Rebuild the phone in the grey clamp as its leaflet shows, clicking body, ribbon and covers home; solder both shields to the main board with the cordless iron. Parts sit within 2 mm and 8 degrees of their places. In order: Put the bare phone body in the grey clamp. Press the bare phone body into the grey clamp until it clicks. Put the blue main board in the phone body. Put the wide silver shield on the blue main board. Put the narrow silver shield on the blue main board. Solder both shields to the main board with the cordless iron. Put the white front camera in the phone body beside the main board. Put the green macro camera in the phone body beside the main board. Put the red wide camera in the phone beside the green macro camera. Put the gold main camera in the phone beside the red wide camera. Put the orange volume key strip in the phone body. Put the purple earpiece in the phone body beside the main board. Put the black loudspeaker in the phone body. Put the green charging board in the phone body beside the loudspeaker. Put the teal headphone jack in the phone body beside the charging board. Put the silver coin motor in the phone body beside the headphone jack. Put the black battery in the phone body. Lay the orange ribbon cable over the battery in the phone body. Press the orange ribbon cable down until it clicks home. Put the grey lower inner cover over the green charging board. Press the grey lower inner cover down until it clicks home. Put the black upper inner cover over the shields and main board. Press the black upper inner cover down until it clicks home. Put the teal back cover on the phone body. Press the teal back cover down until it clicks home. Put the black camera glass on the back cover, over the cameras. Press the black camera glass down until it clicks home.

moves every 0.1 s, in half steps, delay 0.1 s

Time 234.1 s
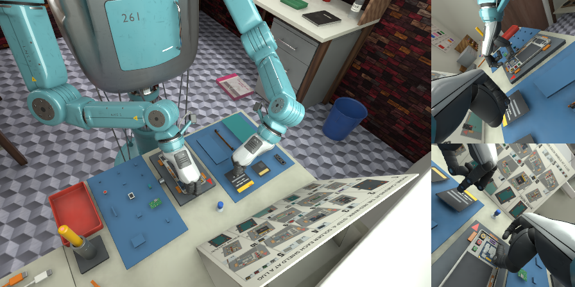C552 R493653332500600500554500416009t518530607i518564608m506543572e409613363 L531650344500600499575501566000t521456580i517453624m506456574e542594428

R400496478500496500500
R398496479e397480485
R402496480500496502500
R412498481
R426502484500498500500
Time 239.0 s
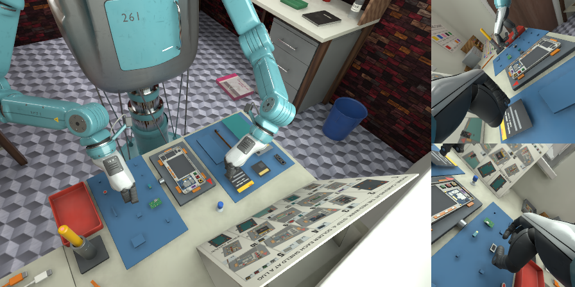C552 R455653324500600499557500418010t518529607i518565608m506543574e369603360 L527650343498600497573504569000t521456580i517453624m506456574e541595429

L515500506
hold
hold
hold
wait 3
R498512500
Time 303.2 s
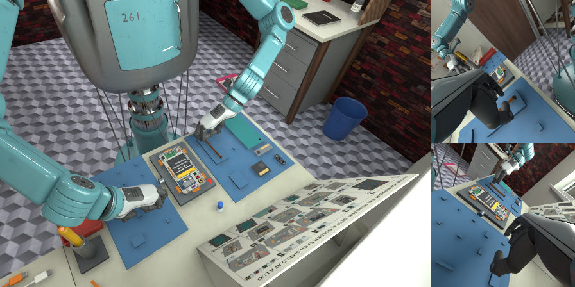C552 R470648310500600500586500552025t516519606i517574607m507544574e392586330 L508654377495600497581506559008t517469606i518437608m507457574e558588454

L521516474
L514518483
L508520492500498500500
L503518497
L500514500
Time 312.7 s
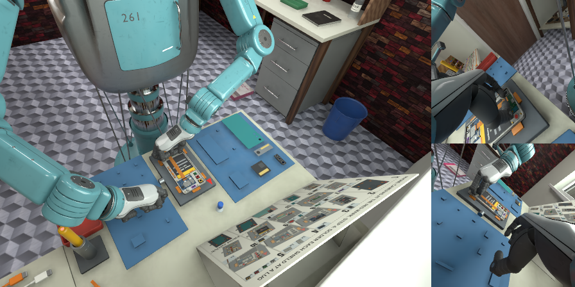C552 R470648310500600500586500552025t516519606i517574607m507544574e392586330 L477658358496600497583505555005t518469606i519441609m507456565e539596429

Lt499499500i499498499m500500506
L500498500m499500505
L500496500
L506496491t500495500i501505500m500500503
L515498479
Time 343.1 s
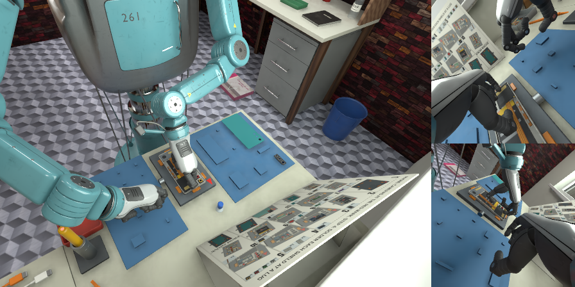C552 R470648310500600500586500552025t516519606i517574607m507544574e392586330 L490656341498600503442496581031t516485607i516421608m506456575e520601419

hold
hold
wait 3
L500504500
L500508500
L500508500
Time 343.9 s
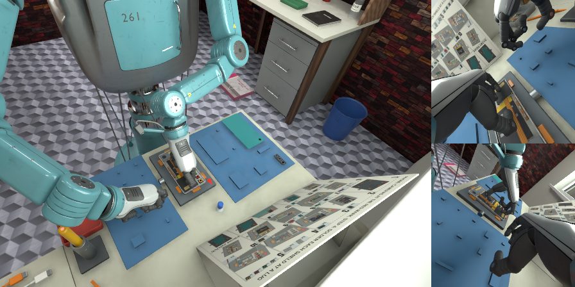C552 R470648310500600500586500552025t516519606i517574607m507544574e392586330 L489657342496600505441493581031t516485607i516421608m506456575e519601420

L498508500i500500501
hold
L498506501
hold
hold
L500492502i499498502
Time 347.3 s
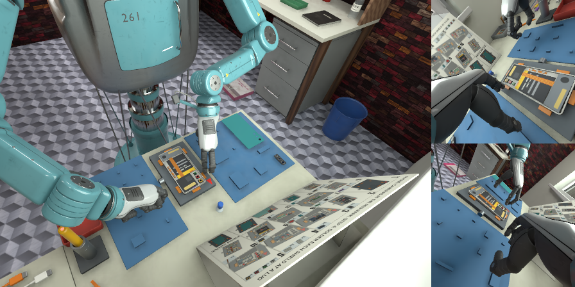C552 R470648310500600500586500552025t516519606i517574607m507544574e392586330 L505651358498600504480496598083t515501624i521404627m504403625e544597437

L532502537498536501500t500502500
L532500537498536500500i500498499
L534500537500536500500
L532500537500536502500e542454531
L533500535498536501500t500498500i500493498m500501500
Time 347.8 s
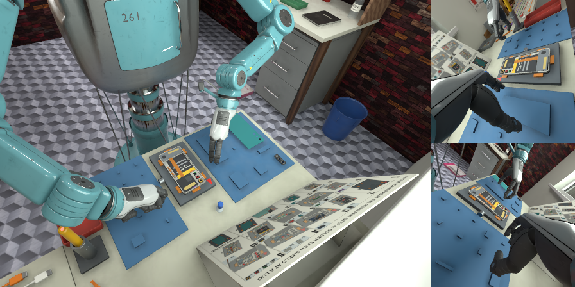C552 R470648310500600500586500552025t516519606i517574607m507544574e392586330 L514651368499600503514497599084t515503624i521405627m504403625e557589449

L535502535498536501500t500491501i500497499m500503500
L534502537500536502500t500484501i500502500m500506500
L534500537500536500500t501483501i500506501m500506500
L532500537498538500500t500507499i501496498m500498500
L532502537498538500500i501491497
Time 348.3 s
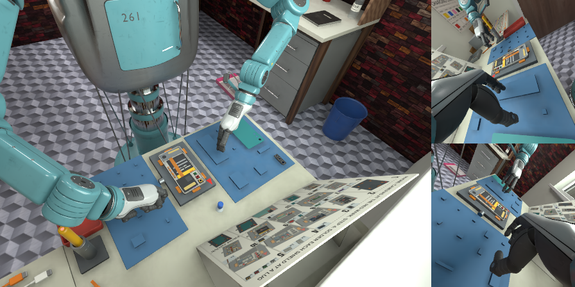C552 R470648310500600500586500552025t516519606i517574607m507544574e392586330 L523651377499600501547499588063t516487626i520411628m504409625e566576456

L535502535498536500500i501490497m500495500
L533500535500536502500t500506499i500493497
L533500535500536502500i500495498
L532500537498534500500i500495498
L532500539498528500500i500495498
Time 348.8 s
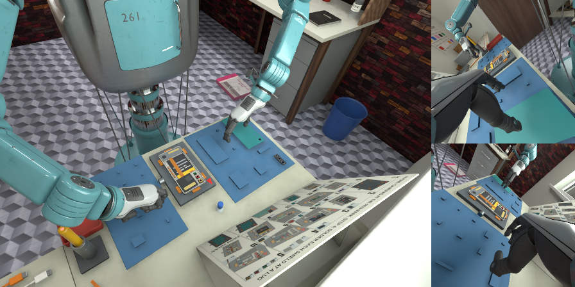C552 R470648310500600500586500552025t516519606i517574607m507544574e392586330 L532651387499600499573501568083t515502624i521405627m504404625e570568460

L529500534500520500500i500495498
L523500524e502492517
L515502516e503492511
hold
L501500502
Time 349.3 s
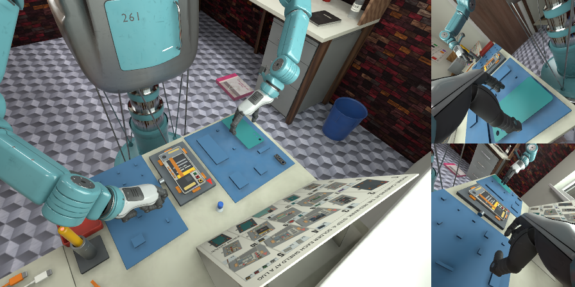C552 R470649310500600500586500552025t516519606i517574607m507544574e392586330 L538651394499600499580501559083t515502624i521405627m504404625e570567466

Li501496498
Li501496498
Li500496498
Li500496498
Li500496498
Li500496498
Li500496498
Li500495498
L500506500500500502500
L500518502
L500526502i501496498
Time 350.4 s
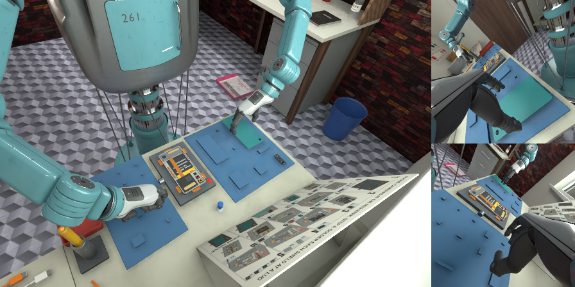C552 R470648310500600500586500552025t516519606i517574607m507544574e392586330 L538652394499600499580502559083t515502624i521405627m504404625e570567466

L500528502i501496498
L500524500i500496498
L498518500i500496498
L500510498i500496498
L500504500i500493498
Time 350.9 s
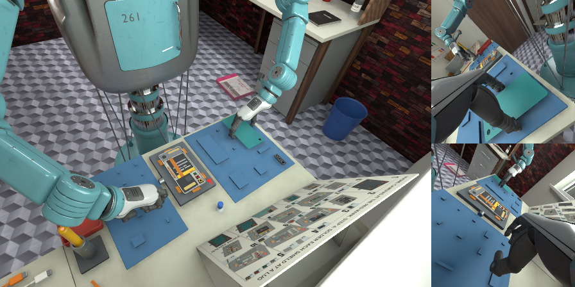C552 R470648310500600500586500552025t516519606i517574607m507544574e392586330 L538658394498600499580502559083t515502624i521405627m504404625e569571464

Li500496498
Li500496498
Lt499497500i500500498m500503500
Lt499494500i500504498m500505500
hold
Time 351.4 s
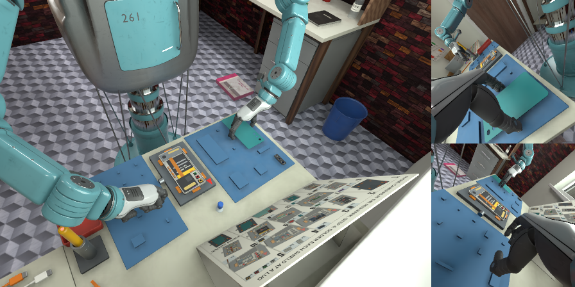C552 R470648310500600500586500552025t516519606i517574607m507544574e392586330 L538658394499600499580502559085t516503624i521403627m504404625e569571464

Lt500493501i500496500m500502500
Lt500489501i500498501m500504500
Lt500490501
Li500503500
hold
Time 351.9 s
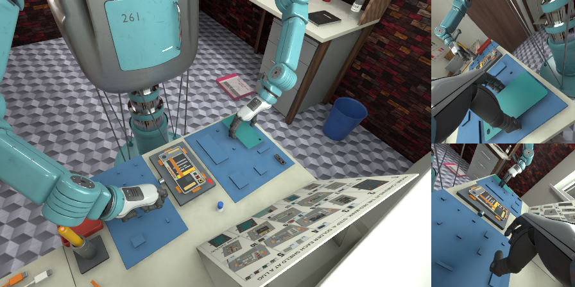C552 R470648310500600500586500552025t516519606i517574607m507544574e392586330 L538658394499600499580501560079t516500624i521405626m504408625e569571464

Lt500491500
Lm500502500
hold
L498500500
L498496500i500501500m500503500
L498490500
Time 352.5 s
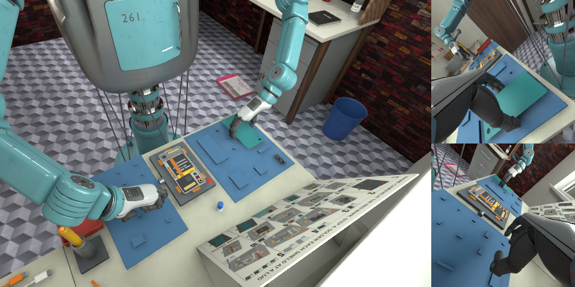C552 R470648310500600500586500552025t516519606i517574607m507544574e392586330 L538658394499600499580501559075t515497624i521406626m504408625e569570464

L500486500m500505500
L500490500
L500496500t500498501i500501500m500502500
Lt499506500i500503499m500497500
Lm500497500
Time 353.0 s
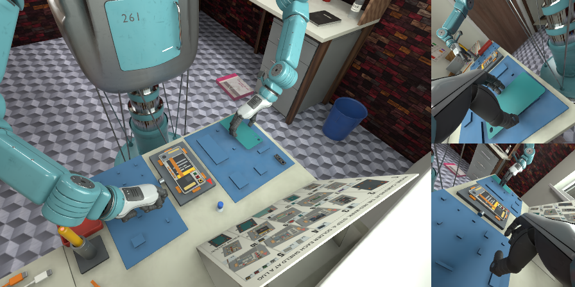C552 R470648310500600500586500552025t516519606i517574607m507544574e392586330 L538656394498600499580502559067t516491624i521407626m504412625e569570465

hold
Lt500502500
hold
hold
L500486500
L497472497
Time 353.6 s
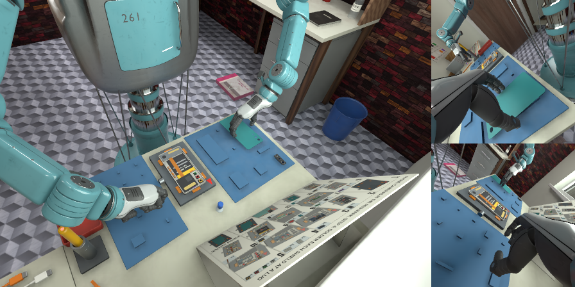C552 R470648310500600500586500552025t516519606i517574607m507544574e392586330 L538656394498600499580502559073t515498624i521410625m504409625e569569465

L480470481498500500500
L461478464e504490468
L446488450
L436494441499500498500
L431498438
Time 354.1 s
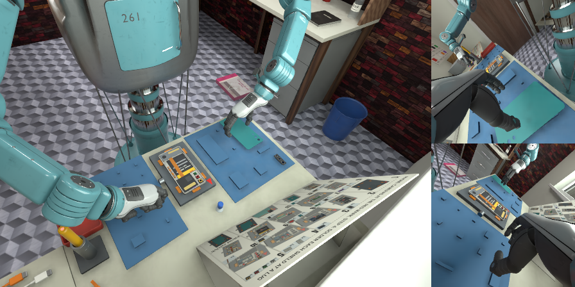C552 R470648310500600500586500552025t516519606i517574607m507544574e392586330 L531650387499600498580502559073t515498624i521410625m504409625e570567459

L429500437
L431500436498498500500
L431500436496498499500e473510425
L431500436497500497500
L429500437
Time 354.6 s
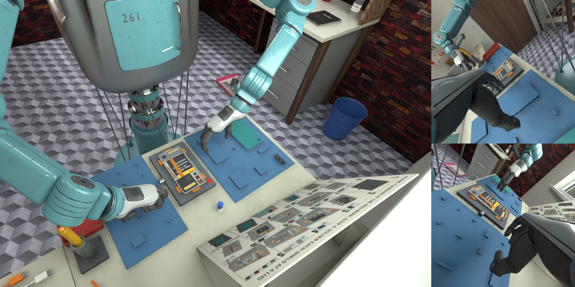C552 R470648310500600500586500552025t516519606i517574607m507544574e392586330 L512650370500600497580502560073t515498624i521410625m504409625e565571440

L431500438498500500500
L434498441496498499500
L441498447
L450500453
L463508464e464506460
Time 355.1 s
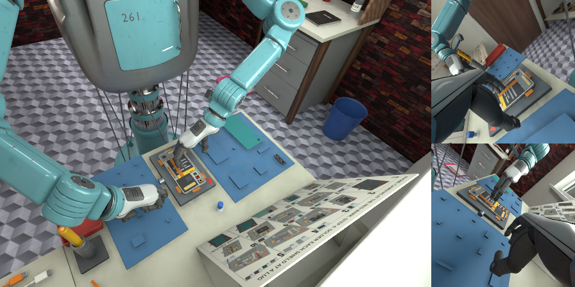C552 R470648310500600500586500552025t516519606i517574607m507544574e392586330 L494650354501600495580502560073t515498624i521410625m504409625e553575422

L473516475
L487518487
L495518497
hold
hold
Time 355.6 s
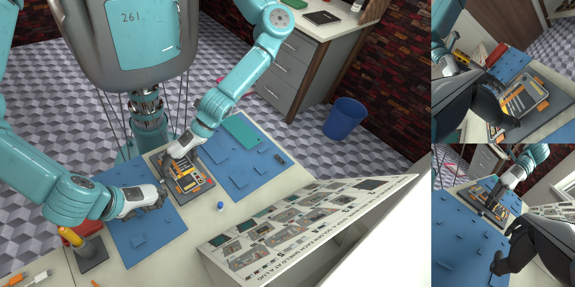C552 R470648310500600500586500552025t516519606i517574607m507544574e392586330 L488653348501600495580502560073t515498624i521410625m504409625e546577416

hold
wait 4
L500504502
L497506503
hold
hold
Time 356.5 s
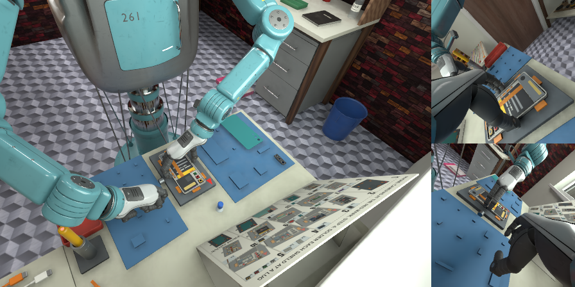C552 R470648310500600500586500552025t516519606i517574607m507544574e392586330 L488654349502600495580502560074t515498624i521410625m504409625e546578417

Lt500499500
hold
Lt501498500
hold
hold
L502500500t501498500
L503500503t501497500
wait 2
L500502500
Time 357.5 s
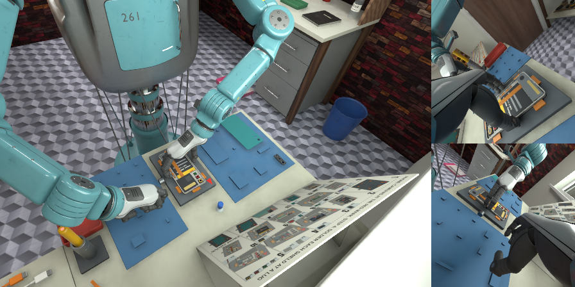C552 R470648310500600500586500552025t516519606i517574607m507544574e392586330 L488654349501600495580502560073t515496624i521409625m504409625e547578417

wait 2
Lt500501500i501499500m500499500
Lt500505501i501495501m500495501
Lt500506501m500495501
Lt500504500i500497500m500497500
L500498500
L500488500i499501499
L500482498
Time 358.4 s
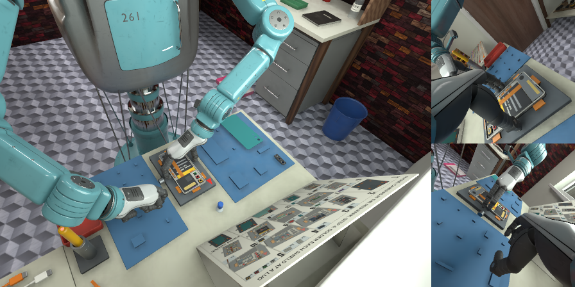C552 R470648310500600500586500552025t516519606i517574607m507544574e392586330 L488654349501600495580502560083t515502625i522404626m504404626e547578417

L500486500
hold
hold
L500500500t500497500i500505501m500503500
Lt500491500i500510501m500508500
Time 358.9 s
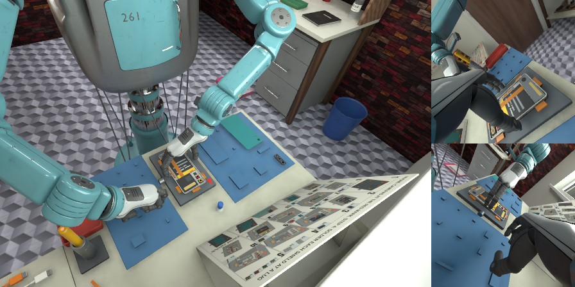C552 R470648310500600500586500552025t516519606i517574607m507544574e392586330 L488652349502600495580502560082t515502624i521405625m504404625e548577417

Lt500488500i500513500m500512500
Lt500488500i500511500m500512500
Lt500498500i500499500m500501500
Lt500495500i500502500m500502500
Lt500498500i500502500m500504500
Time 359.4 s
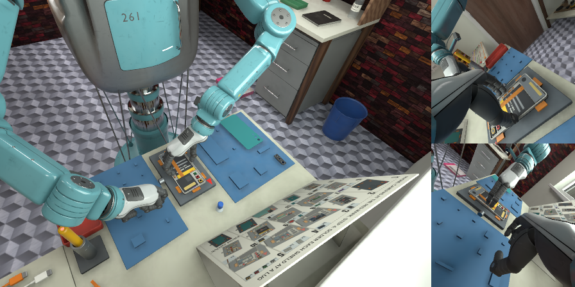C552 R470648310500600500586500552025t516519606i517574607m507544574e392586330 L488652349502600495580502560059t515490625i521417626m504416625e548577417

Lt500496500m500505500
Lm500501500
Lt500494500i500503500m500501500
Lt499500500i500501500
Lt500496500i500504500m500503500
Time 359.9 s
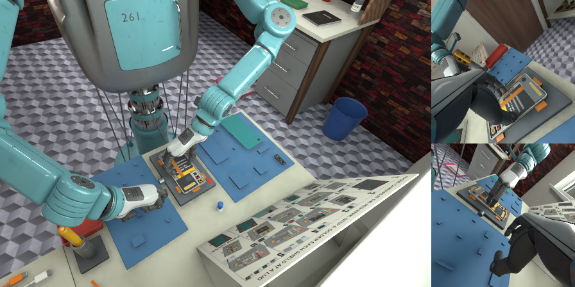C552 R470648310500600500586500552025t516519606i517574607m507544574e392586330 L488652349502600495580502560049t515485625i521421626m504419626e548577417

Lt500502500i501499500m500501500
Lt500501500
hold
L502498500
L508492508
L520486519t500503500i500498500m500497500
L543488535502500500500t500508500i500492500m500492500
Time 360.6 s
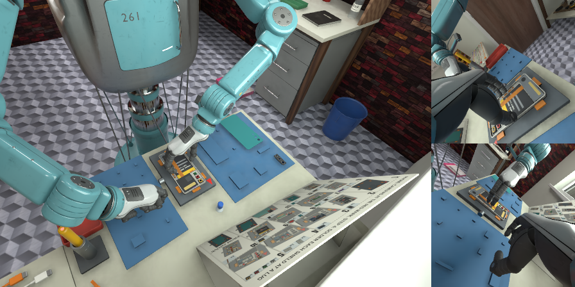C552 R470648310500600500586500552025t516519606i517574607m507544574e392586330 L489651350502600495580502560050t515485625i522421626m504421626e549576418

L560494551t500514500i500487500m500487500
L571498563501498502500t500515500i500486500m500486500e552482564
L574500567503498503500
L576500570
L578500570504500501500
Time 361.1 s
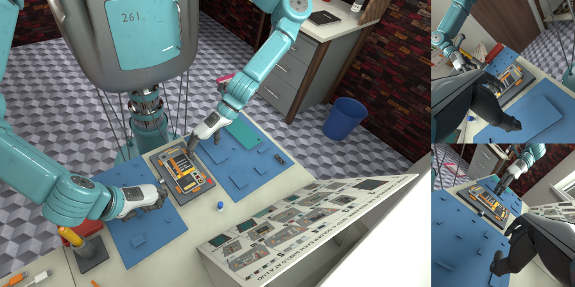C552 R470648310500600500586500552025t516519606i517574607m507544574e392586330 L506649365500600496579502561082t515502625i522405626m504405626e561572432

L578498568504498501500
L576498568503498503500
L573504565e521482573
L569508562504500501500
L560508551
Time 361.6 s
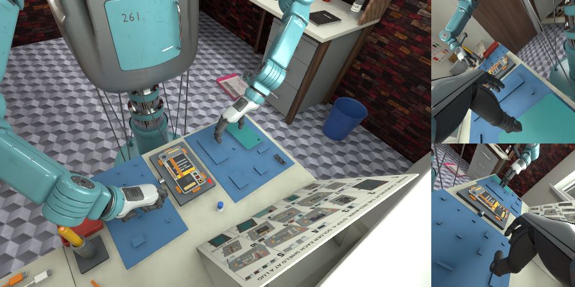C552 R470648310500600500586500552025t516519606i517574607m507544574e392586330 L527650384499600498578502562084t515503625i522404626m504404626e569568454

L547508542502498500500
L534508531
L522504520
L510502509
hold
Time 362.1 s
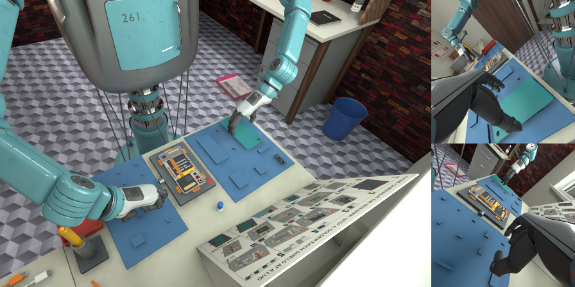C552 R470648310500600500586500552025t516519606i517574607m507544574e392586330 L536651393498600499578502563084t515503625i522404626m504404626e570567465

hold
L500500500
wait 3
L500512502
L500524502
L500530502
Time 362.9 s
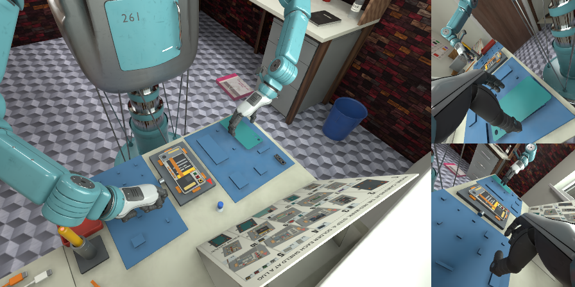C552 R470648310500600500586500552025t516519606i517574607m507544574e392586330 L537653393499600499578502563084t515503625i522404626m504404626e570567465

L500528502
L500522502498502500500
L500514500
L500508500
hold
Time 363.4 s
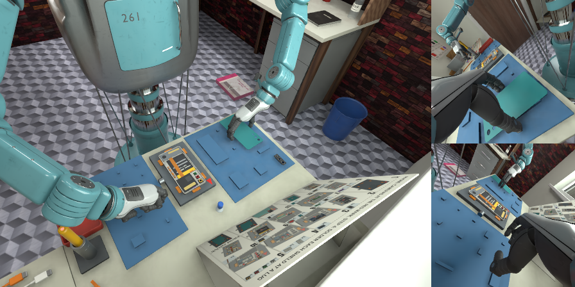C552 R470648310500600500586500552025t516519606i517574607m507544574e392586330 L536658393499600499578502562085t515504624i522404626m504404626e569571464

Lm500499500
hold
Lt500495500i500504500m500505500
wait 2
Lt500497501i500499500m500501500
Lt500492501i499502500m500502500
hold
Lt500492501
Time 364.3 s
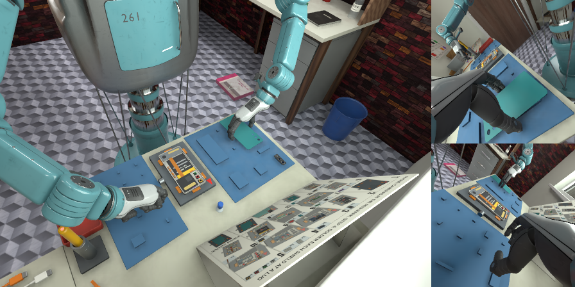C552 R470648310500600500586500552025t516519606i517574607m507544574e392586330 L537658393499600499578502562082t516503624i521407626m504406625e569571464

hold
Li500501500
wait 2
L500502500502500500500
L500502500502500499500
hold
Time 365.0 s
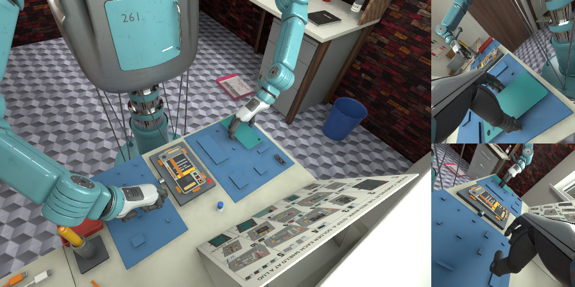C552 R470648310500600500586500552025t516519606i517574607m507544574e392586330 L537658393499600499578501562078t516500625i521410626m504406625e569570464

hold
L500502502i500503500m500502500
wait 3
Lt500498500i500501500m500501500
Lt501500500i500500501m500499500
Lt500501500i500499500
Lt500502500i500499500m500498500
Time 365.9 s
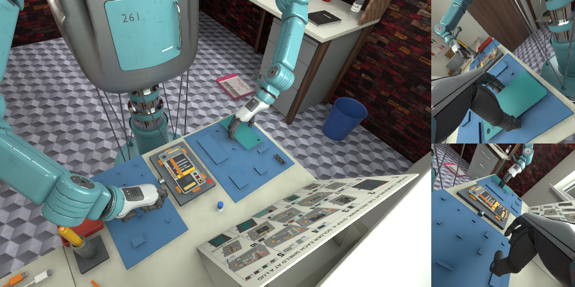C552 R470648310500600500586500552025t516519606i517574607m507544574e392586330 L537658393500600500578500562076t515499625i521409625m504407625e569570464

L500502500
hold
Lm500498500
L500502500500500502500t500501500
Lm500497500
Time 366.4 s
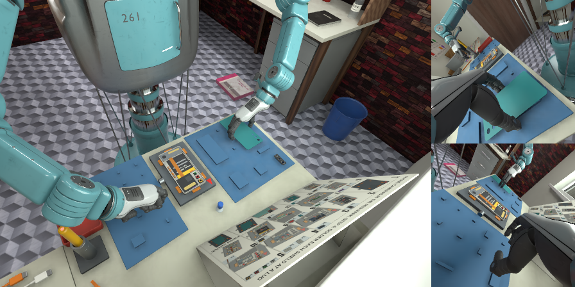C552 R470648310500600500586500552025t516519606i517574607m507544574e392586330 L537658393500600500578501562079t515500625i521408625m504406625e569570464

Lm500499500
Lt500499500i500501500m500504501
L500502500498500501500t500497500
hold
L502502500t501500500m499500500
L500502500500500500500t500495500i500504500m500501499
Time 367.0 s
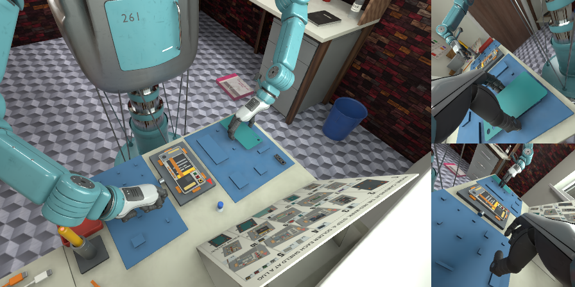C552 R470648310500600500586500552025t516519606i517574607m507544574e392586330 L537658393499600499578502562078t515501625i521409625m504408626e569571464

hold
Lm500502500
Lt500494500i500504500m500502500
Lt500493500
Lm500502500
Lt501494501
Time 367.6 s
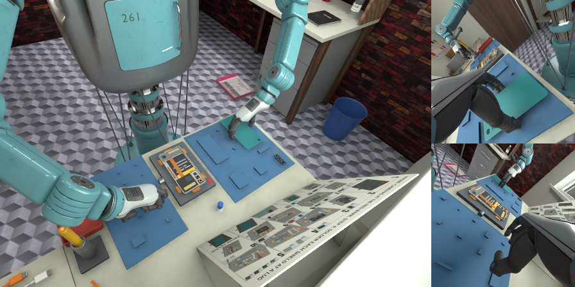C552 R470648310500600500586500552025t516519606i517574607m507544574e392586330 L537658393499600499578501562075t515500624i521411625m504410625e569570464

Lt501495501i500503500
Lt501496501i500502500
Lt500498500i500501500m500500501
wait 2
L500498500
L500492500
L500488500m500500499
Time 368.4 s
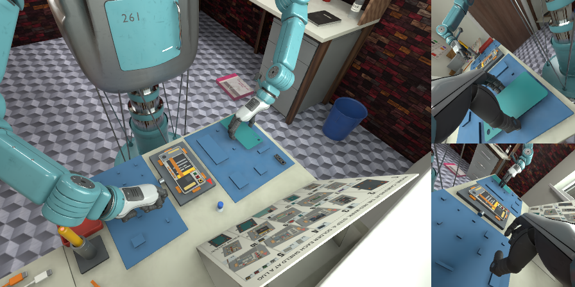C552 R470648310500600500586500552025t516519606i517574607m507544574e392586330 L537658393499600499578502562075t515500624i521411625m504410626e569570464

L500488500
hold
hold
hold
hold
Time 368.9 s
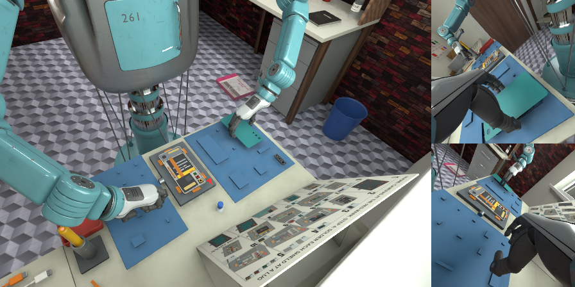C552 R470648310500600500586500552025t516519606i517574607m507544574e392586330 L537656393499600499578502562075t515500624i521411625m504409625e569569465

hold
L500484500e504486499
L497472497
L482470481
L463478466
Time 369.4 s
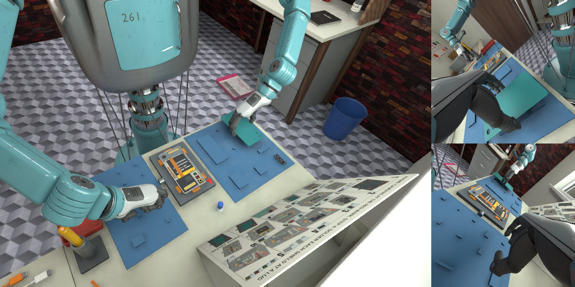C552 R470648310500600500586500552025t516519606i517574607m507544574e392586330 L536652392499600499578502562075t515500624i521411625m504409625e570567465

L448486450
L438494442498502500500
L433498438e487508425
L431500438
L431500436
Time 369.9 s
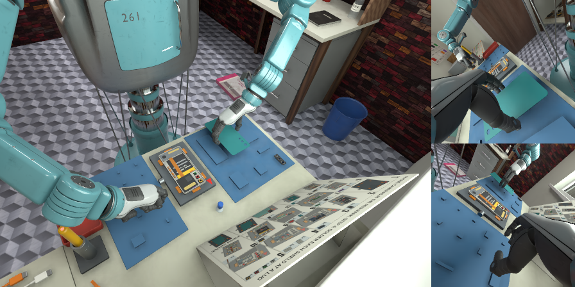C552 R470648310500600500586500552025t516519606i517574607m507544574e392586330 L521650378499600498579502561075t515500624i521411625m504409625e568568451

L431500438
L433500436499500498500
L433500436
L433498438498502500500e459510430
L436498441e458508436
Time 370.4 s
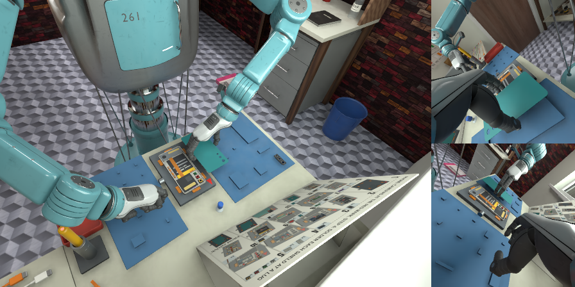C552 R470648310500600500586500552025t516519606i517574607m507544574e392586330 L502650361500600498579501561075t515500624i521411625m504409625e560572431

L443500447e458508445
L451502455
L463508466
L475514475
L487518487
